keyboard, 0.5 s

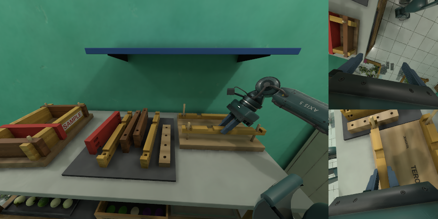R 244 296 388, -52 85 2, 5 1 100, 23. L -534 84 86, 1 100 0, 6 0 -100, 110. Base. Camera 1239, 0 47 88, 100 0 0

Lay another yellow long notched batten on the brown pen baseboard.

R> f42 w1 z13
